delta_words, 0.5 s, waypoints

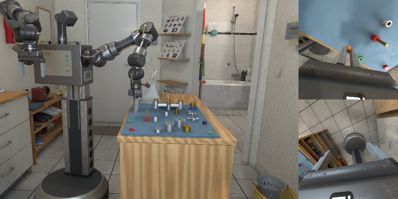R -613 148 1249, 0 100 0, -98 0 20, 110. L -73 356 1402, 0 100 0, 32 0 -95, 13. Base. Camera 1292, 1 21 98, 100 -3 0

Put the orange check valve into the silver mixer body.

R right 1 tipaway 0 L right 134 up 33 away 134 tipaway 0 close 13 B500500500
